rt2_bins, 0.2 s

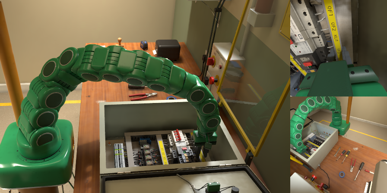R 736 -46 69, 2 -1 -100, 100 1 2, 24. Camera 322 -928 1007, 13 81 -57, 99 -13 5

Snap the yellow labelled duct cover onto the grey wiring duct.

0 130 129 128 128 128 128 254
